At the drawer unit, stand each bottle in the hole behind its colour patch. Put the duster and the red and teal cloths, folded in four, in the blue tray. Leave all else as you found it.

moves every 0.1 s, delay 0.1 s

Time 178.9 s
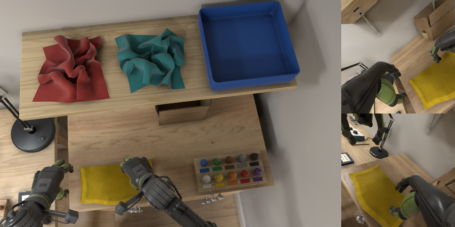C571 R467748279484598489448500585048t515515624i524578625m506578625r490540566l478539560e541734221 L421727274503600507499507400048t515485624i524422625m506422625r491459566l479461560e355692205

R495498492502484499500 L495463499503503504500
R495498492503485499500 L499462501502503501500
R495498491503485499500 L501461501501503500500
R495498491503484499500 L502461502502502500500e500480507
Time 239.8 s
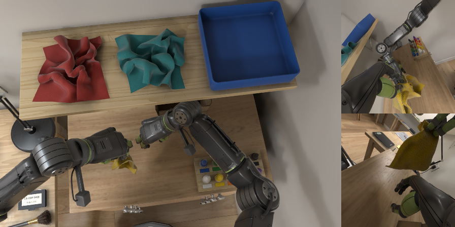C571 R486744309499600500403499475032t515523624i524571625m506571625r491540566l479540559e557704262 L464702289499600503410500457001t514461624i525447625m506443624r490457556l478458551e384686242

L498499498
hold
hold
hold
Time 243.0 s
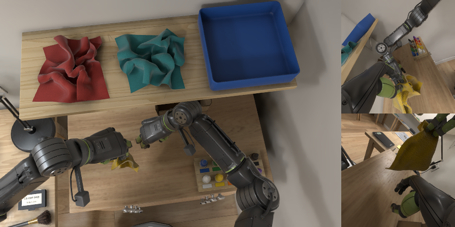C571 R486744309499600500403499475032t515523624i524571625m506571625r491540566l479540559e557704262 L463702289499600503410500457001t514461624i525447625m506443624r490457556l478458551e384686242

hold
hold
L499501498
L499504498
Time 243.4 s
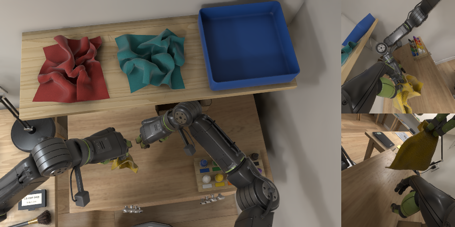C571 R486744309499600500403499475032t515523624i524571625m506571625r491540566l479540559e557704262 L463702289499600503410500457001t514461624i525447625m506443624r490457556l478458551e384686242

L498507498
L498509498500501500500
L498513498500502500500
L497515498
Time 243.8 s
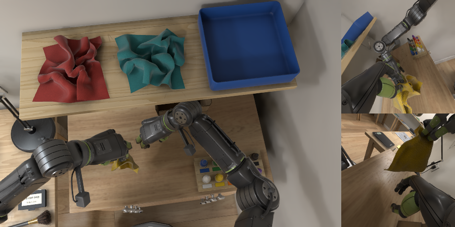C571 R486744309499600500403499475032t515523624i524571625m506571625r491540566l479540559e557704262 L463706288499600503409500458001t514461624i525447625m506443624r490457556l478458551e383688241

L496517498501502501500
L496517498
L496517497501502500500
L494516496501502500500
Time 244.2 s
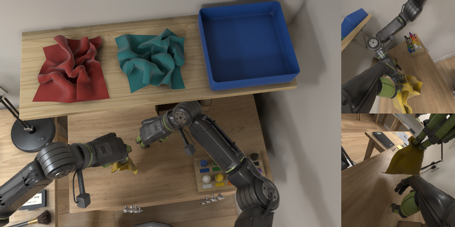C571 R486744309499600500403499475032t515523624i524571625m506571625r491540566l479540559e557704262 L461714288498600504408500460001t514461624i525447625m506443624r490457556l478458551e382692238

L492516496501502500500
L491515496501502500500e492506492
L490514495501502501500e491504492
L490513494501502501500
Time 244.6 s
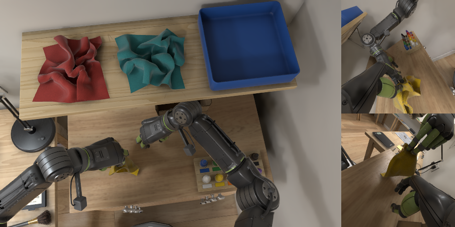C571 R486744309499600500403499475032t515523624i524571625m506571625r491540566l479540559e557704262 L458721287498600505407500463001t514461624i525447625m506443624r490457556l478458551e379695235

L489514494501502500500
L488514494501502500500
L488513494501503500500
L489513494501503500500
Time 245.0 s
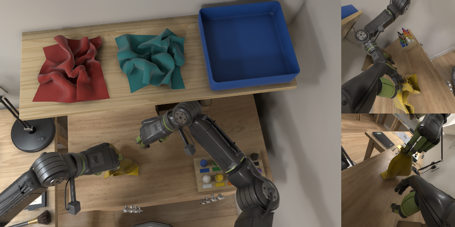C571 R486744309499600500403499475032t515523624i524571625m506571625r491540566l479540559e557705262 L453727285498600507406500466001t514461624i525447625m506443624r490457556l478458551e375698231

R498499498 L488513495501502501500
R495499498e497497503 L489513495501502501500
R491498497 L488514494501502500500
R489497496 L489514494501502500500
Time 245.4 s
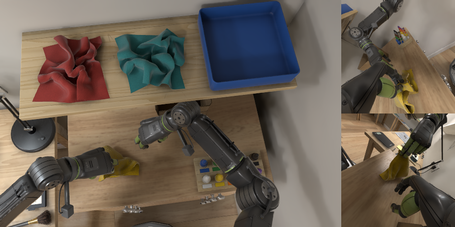C571 R485744309499600501403500475032t515523624i524571625m506571625r491540566l479540559e557704262 L449734283497600508405500470001t514461624i525447625m506443624r490457556l478458551e372701226

R485498494499500499500 L488513494501502501500
R482498494 L489513494501503501500
R481498494 L488513494
R480497493500501500500 L488514493501502500500
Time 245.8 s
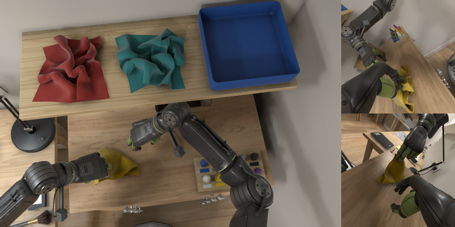C571 R478744307500600499403500475032t515523624i524571625m506571625r491540566l479540559e553704264 L444740281497599510404500473001t514461624i525447626m506443624r490457556l478458551e368703221

R481497493499501500500 L488513493502502500500
R481498493 L489512493502501500500
R480498494 L488512493502501501500
R480498494500501500500 L488513493
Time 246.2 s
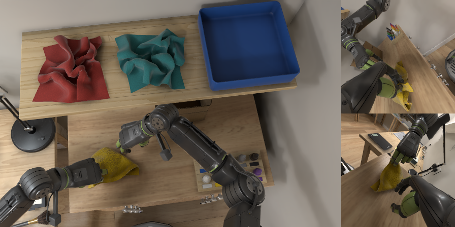C571 R469743304501600498403500476032t515523624i524571625m506571625r491540566l479540559e548705265 L439746278497599512403500475001t514461624i525447626m506443624r490457556l478458551e365705215

R481498494 L488513493501501501500
R481498493499501500500 L489512493501502500500
R482498493 L490511493502502500500
R484498495 L491511494502501501500
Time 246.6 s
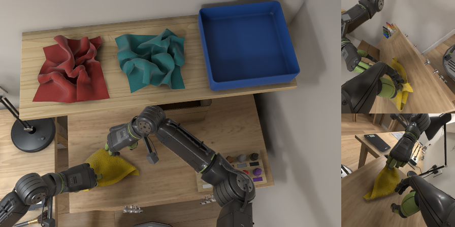C571 R461743302501600497403500477032t515523624i524571625m506571625r491540566l479540559e542705266 L433752275497599514403500477001t514461624i525447626m506443624r490457556l478458551e362706210

R486498496500500500500 L493510495502501501500
R489498496 L495508495501502500500
R493498496 L497505496
R496499498 L498503497501501501500
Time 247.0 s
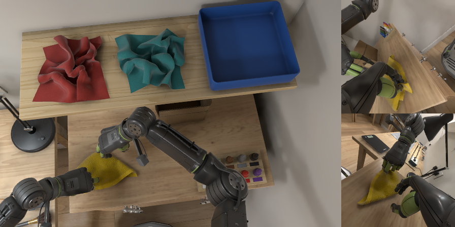C571 R455742300501600497403500477032t515523624i524571625m506571625r491540566l479540559e537705267 L430756274497599516402501479001t514461624i525447626m506443624r490457556l478458551e360707206

hold
R500499499 L500502499
L500502499
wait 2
R499499499499500500500
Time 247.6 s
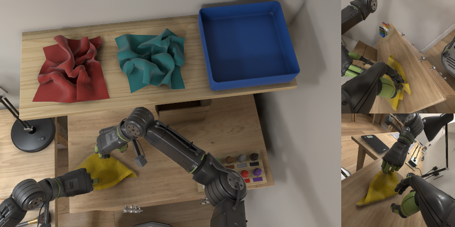C571 R454742300501600497403500477032t515523624i524571625m506571625r491540566l479540559e536705267 L430756273497598517402500480001t514461624i525447626m506443624r490457556l478458551e360707205

R496499498 L500501498501500501500
R492499497499499500500 L500501498502500501500
R490500497499498499500 L500501498503500501500
R487500496498498499500 L500501498504500501500
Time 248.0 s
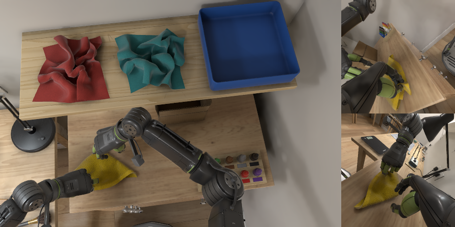C571 R452742299501600495403500477032t515523624i524571625m506571625r491540566l479540559e534705267 L430756273496598520402500480001t514461624i525447626m506443624r490457556l478458551e360707205

R484500495498497500500 L501500498505500501500
R482500495498497500500 L500500498506500502500
R481500495498497499500 L500500498506499502500
R481500495498497499500 L500500498506499501500
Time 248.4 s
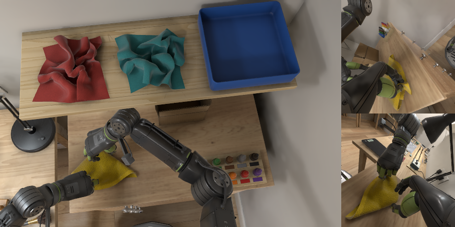C571 R444743297502600492404500473032t515523624i524571625m506571625r491540566l479540559e527704268 L430756273494596527402500480001t515461624i525447625m506443624r490457556l478458551e359707203

R482500495498497500500 L501499498505500501500
R482500495498497500500 L501499498504500501500
R482501494498497500500 L501499499504500501500
R483502493498497499500 L501499499503500501500
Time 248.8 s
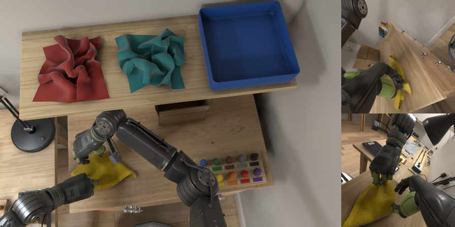C571 R436743295504599489405500468032t515523624i524571625m506571625r491540566l479540559e517702268 L430756273493594534402500480001t514461624i525447625m506443624r490457556l478458551e358707200

R484503492498498499500
R486504491499499500500
R489507490
R493509491
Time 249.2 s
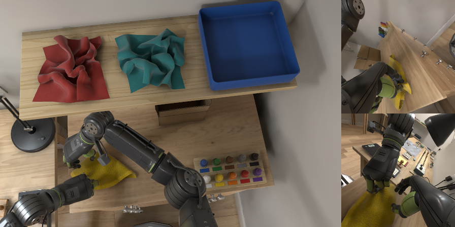C571 R429746292505599486406500465032t515523624i524571625m506571625r491540566l479540559e509701267 L430756273493593536402500480001t514461624i525447625m506443624r490457556l478458551e358708199

R495510492
R498511495
R500510498
R501506499e499499500
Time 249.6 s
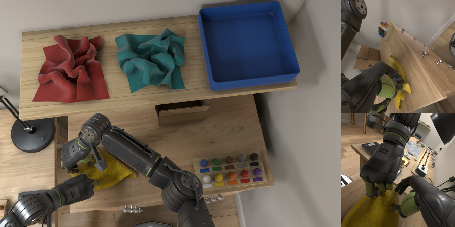C571 R427751290505599486406500465032t515523624i524571625m506571625r491540566l479540559e507704265 L430756273492593536402500480001t514461624i525447625m506443624r490457556l478458551e358708199

R501504499e499498501
hold
hold
hold
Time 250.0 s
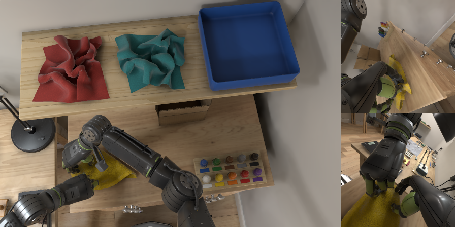C571 R427752290505599486406500466032t515523624i524571625m506571625r491540566l479540559e507704265 L430756273493593536402500480001t514461624i525447625m506443624r490457556l478458551e358708199

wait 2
L502499500
R502498499
L502499500
R502499499
hold
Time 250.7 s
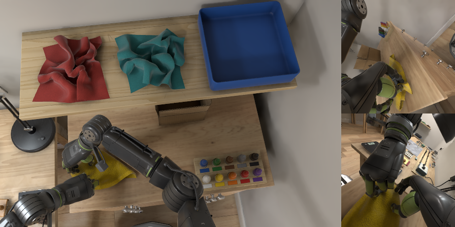C571 R427752290505599487406500466032t515523624i524571625m506571625r491540566l479540559e508704265 L430756273492593536402500480001t514461624i525447625m506443624r490457556l478458551e358708200

hold
R501502499
R501505499
R501507499
R502507499
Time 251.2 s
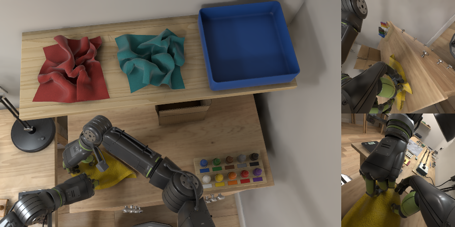C571 R427754290505599486406500466032t515523624i524571625m506571625r491540566l479540559e507704265 L430756273492593536402500480001t514461624i525447625m506443624r490457556l478458551e358708200

R502507499
R502507499
Rt500499500
hold
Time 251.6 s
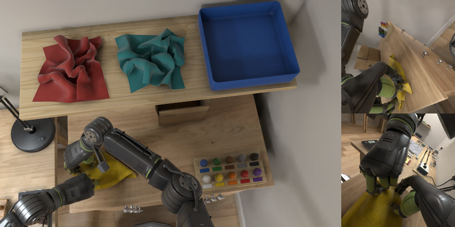C571 R427756290505599487406500466032t515524624i524571625m506571625r491540566l479540559e507705264 L430756273492593536402500480001t514461624i525447625m506443624r490457556l478458551e358708200

Rm500500501
hold
Rt500498501
Ri500500501
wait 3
R502502499
Rt499498500
Ri500501499
Rm500500499
hold
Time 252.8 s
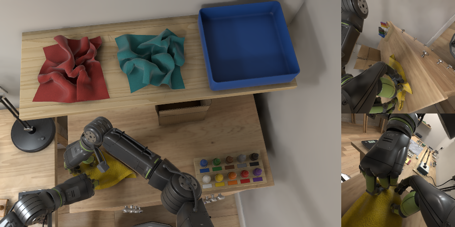C571 R427756290505599487406500465032t515523624i524570626m506571626r491540566l479540559e507705264 L430756273492593536402500480001t514461624i525447625m506443624r490457556l478458551e358708200

Rt499503500i500497500m500495500
Rt500504500m500496500
Rt500504500i500496500m500496500
R502503498t500505500i500496500m500497500
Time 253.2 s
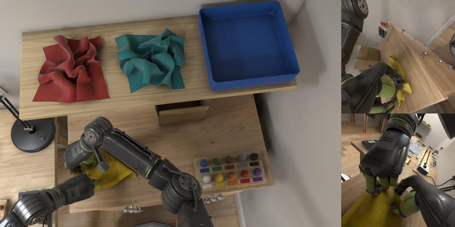C571 R427756290505599487406500466028t515524624i524568625m506567625r491540566l479540559e507705264 L430756273492593536402500480001t514461624i525447625m506443624r490457556l478458551e358708200

Rt500511497i499496499m500495498r499500499
Rt501522493i499491497m499490496r500500497l500500497
R501502498t502526491i498488497m499488496r500500497
Rt502517494i499491498m500492498r500500497
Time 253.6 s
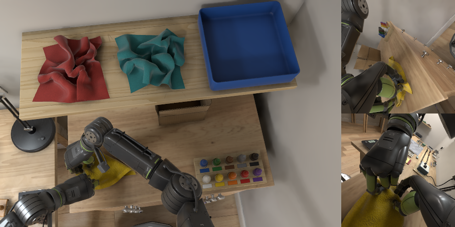C571 R427757290505599487406500466009t516537621i523563624m506560623r490540564l479540557e507705264 L430756273493593536402500480001t514461624i525447625m506443624r490457556l478458551e358708200

R501501499t501511497i499494499r500500497l501501498
R502502499t501507498i500495499m500496499r500500497l501501498
Rt500503500i500497500m500497500r500500497l500501498
Rt500501500i500498500m500498500r500501497l500500498
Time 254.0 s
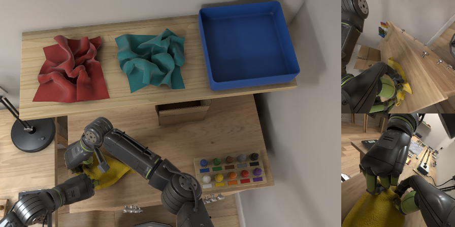C571 R427757290505599487406500466007t516538622i523561624m506559624r490540560l479541555e507705264 L430756273492593536402500480001t514461624i525447625m506443624r490457556l478458551e358708200

R502503498t499499501l500500498
Rt499499501i500499500m500499500
Rt499498501r499502501l500500501
Rt499497501i500500501r499501502
Rr500500503l500499502
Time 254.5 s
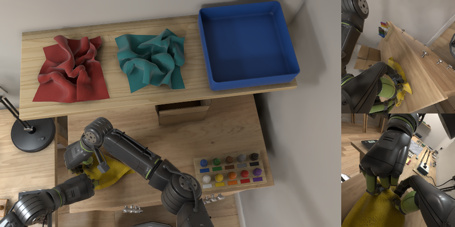C571 R427757289504599487406500466009t516536623i523561625m506560625r490541558l479541553e507705264 L430756273492593536402500480001t514461624i525447625m506443624r490457556l478458551e358708200

R502503499m500499500r500499503l501499502
Rr500499503l501499503
hold
R503503499r500500502l500500502
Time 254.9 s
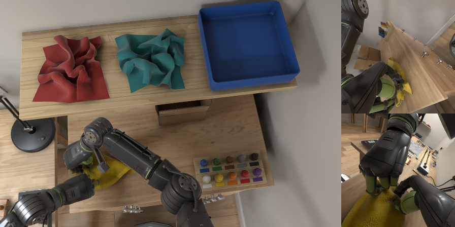C571 R427757289505599487406500466010t516535623i523561626m506560625r490540562l479539556e507705264 L430756273492593536402500480001t514461624i525447625m506443624r490457556l478458551e358708200

Rt499497501
Rr500500502
Rt499500501i500499500l500500501
Rt500509498i499495498m500495498r500500499l500500499
R503502499t501519493i499490496m499490496r500500497l500500498
Rt502526488i498486494m499486493
Rm499487494r500500497l501501498
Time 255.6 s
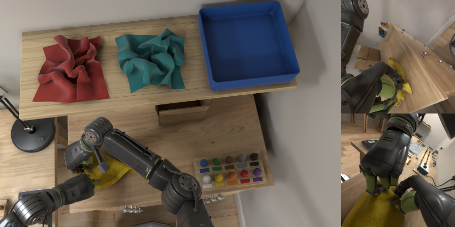C571 R427757289505599487406500466005t516538623i523559625m506557624r490540562l478539557e507705264 L430756273492593536402500480001t514461624i525447625m506443624r490457556l478458551e358708200

Rr500500497l501501498
Rl501501498
Ri498487495m499488494r500501497l500501498
Rl500500498
R502503499t503524489r500501498l500500498
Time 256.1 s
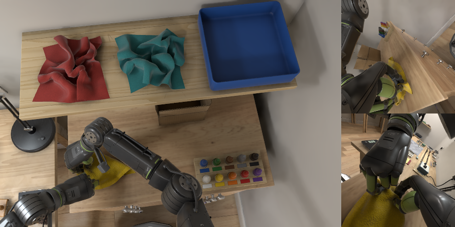C571 R427757289505599487406500466003t516539622i523559624m506556624r490541559l479541554e507705264 L430756273493593536402500480001t514461624i525447625m506443624r490457556l478458551e358708200

Rm500488494r500501498l500501498
R501502499
Rr499501499
hold
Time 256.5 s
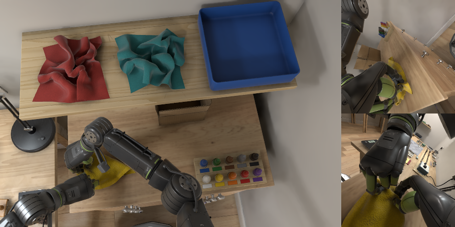C571 R427757290505599487406500466003t516539623i524559625m506556624r490542556l478542551e507705264 L430756273492593536402500480001t514461624i525447625m506443624r490457556l478458551e358708200

R502502498
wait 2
R502499498 L501497499
R502496498 L501494498
R503492498 L501490498501500500500
R504487498m499487494 L502487497
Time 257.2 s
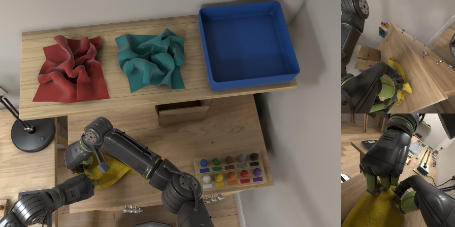C571 R427756289505599487406500466003t516539623i524559625m507556624r490542556l478542551e507705264 L430755273492593535402500480001t514461624i525447625m506443624r490457556l478458551e358707200

R504482497501501500500 L504483495
R505480496501502501500i497486495 L505480494499501500500
R506480495502504501500 L506479492498502500500
R508481493503506501500 L507480491497502500500
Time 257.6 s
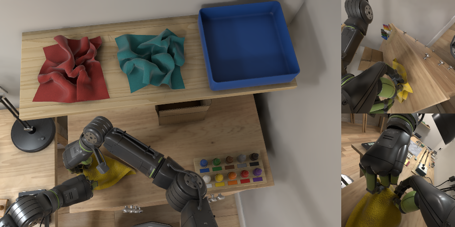C571 R428750288504599487406500467003t517539623i524558625m508556624r490542556l478542551e511705266 L431748272493593536402500480001t514461624i525447625m506443624r490457556l478458551e357705200

R508481492503507501500t502525489 L507480491
R508481493503507501500 L507479491498501500500
R507480494503507501500i498486495 L506479492498501499500
R507480494503507500500m498486493 L506479493498502499500
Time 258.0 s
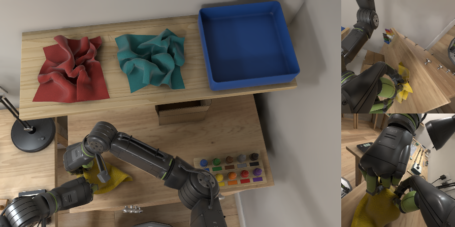C571 R431742286502600492403500476002t516539623i523558625m508556625r490542556l478542551e519706267 L433740268494594533402500482000t514461624i525447626m506443624r490457556l478458551e356703202

R506479496502505500500t502525488 L505478494
R505478497t502526488i497486494 L504477496
R503477498m496486493 L503477497
R502476499 L503477497
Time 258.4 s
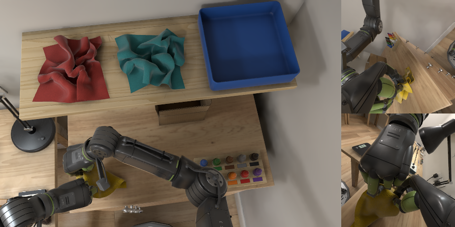C571 R433733284501600494401500483002t517539623i524557625m509556625r490542556l478542551e523704268 L435731266495595531401500484000t514461624i525447626m506444624r490457556l478458551e356699205

R502475499 L502477498
R502475500i498485494m500486493 L502477498
R502475500 L503476497
R502475499 L503477497
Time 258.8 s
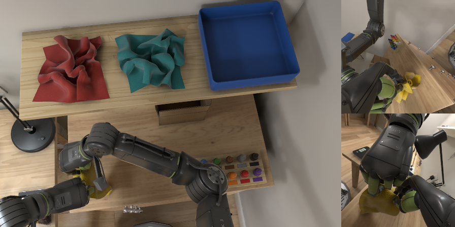C571 R433723284501600494401500483002t516539623i524557625m505555625r490542556l478542551e523700270 L435722266495595531401500484000t514461624i525447626m506444624r490457556l478458551e356696208

R502476499e499485506 L502478498
R502478499t502527488 L502480498e500488508
R502482499 L502483498
R502485499 L502486498
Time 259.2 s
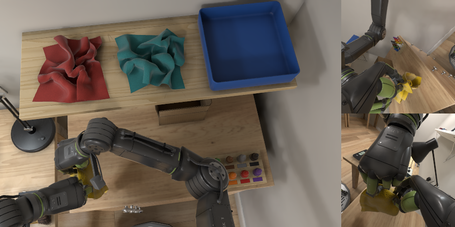C571 R434713283501600494401500483002t517539623i525557625m508555625r490542556l478542551e523694272 L436712265495595531401500484000t514461624i525447626m506444624r490457556l478458551e355692211

R501489499 L502490499
R501492499m498485492 L501494499
L501497499
Rt501527487
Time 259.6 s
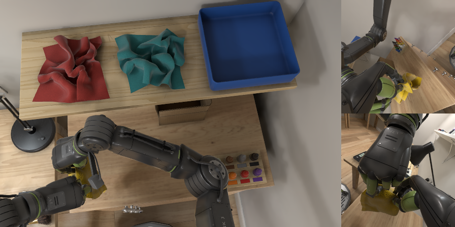C571 R434709283501600494401500483002t518539624i526557625m509555625r490542556l478542551e522692273 L436708265495595531401500484000t514461624i525447626m506444624r490457556l478458551e356689213

hold
hold
hold
hold
